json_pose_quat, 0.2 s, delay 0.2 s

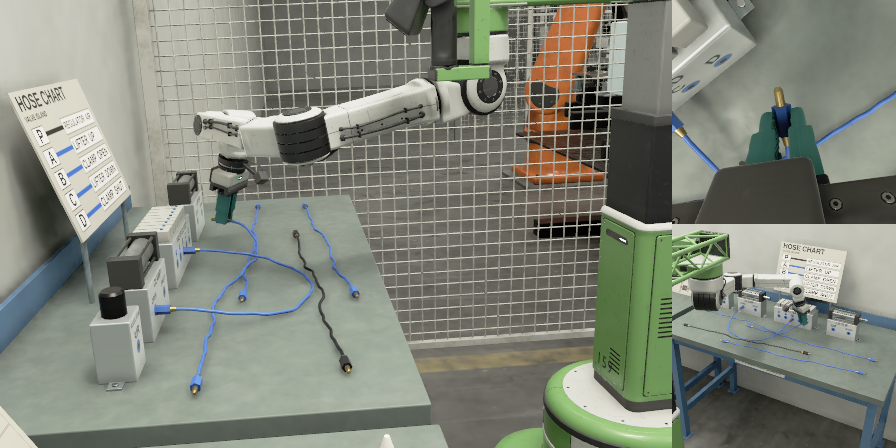R 858 -241 90, 24 -14 -96, -49 -87 0, 14. Base. Camera 778 1366 503, -11 -96 -27, -99 13 -4
{"arm": {"position": [0.858, -0.241, 0.090], "rotation": [0.036, 0.959, -0.248, 0.133], "gripper": 0.014}, "base": [0.000, 0.000, 0.000]}

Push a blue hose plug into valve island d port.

{"arm": {"position": [0.870, -0.223, 0.075], "rotation": [0.013, 0.986, -0.095, 0.134], "gripper": 0.000}}
